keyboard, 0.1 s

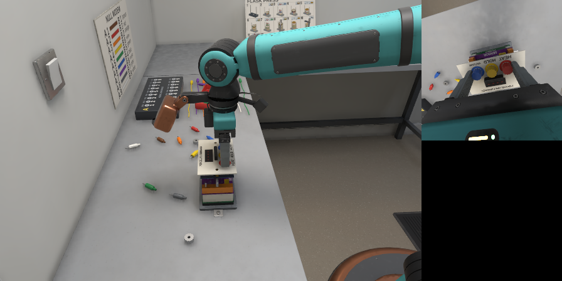R 17 438 605, 0 100 0, 2 0 -100, 83. Base. Camera 1372, -2 56 83, 100 4 0

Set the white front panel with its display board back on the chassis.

> f2 x9
